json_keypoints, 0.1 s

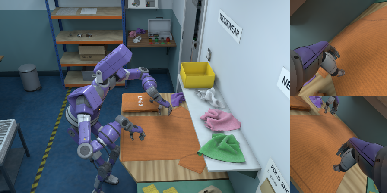R 381 -91 898, 0 0 -100, 72 70 0, 38, tips 15 20 125, 21 73 126, 4 73 125, -12 74 122. L 470 254 894, 0 0 -100, -96 -29 0, 49, tips 15 -15 125, 21 -79 125, 4 -79 125, -12 -80 122. Base. Camera 932 -1293 2141, -31 77 -56, 92 38 1
{"right": {"points": [381.7, -90.9, 1017.9, 360.6, -111.6, 898.0, 402.0, -71.1, 897.7], "thumb": [15.0, 20.3, 124.5], "index": [21.0, 73.4, 125.8], "middle": [4.1, 73.1, 125.4], "ring": [-12.4, 73.6, 121.7]}, "left": {"points": [470.1, 254.7, 1014.2, 436.4, 244.2, 894.4, 502.9, 264.2, 894.1], "thumb": [15.2, -14.6, 124.7], "index": [20.9, -78.9, 125.1], "middle": [4.1, -79.2, 124.8], "ring": [-12.4, -80.3, 121.6]}, "base": [0.0, 0.0, 0.000]}

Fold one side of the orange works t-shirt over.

{"right": {"points": [364.0, -54.9, 1008.8, 346.3, -78.7, 888.9, 381.1, -32.2, 888.6], "thumb": [14.6, 20.2, 124.3], "index": [20.9, 73.6, 125.8], "ring": [-12.4, 73.5, 121.7]}, "left": {"points": [474.9, 283.3, 1009.4, 442.0, 271.7, 889.4, 507.9, 295.4, 889.4], "thumb": [15.4, -14.6, 124.7], "index": [20.9, -79.1, 125.1], "middle": [4.1, -78.8, 124.7], "ring": [-12.4, -80.1, 121.6]}, "base": [-0.2, 0.2, 0.000]}
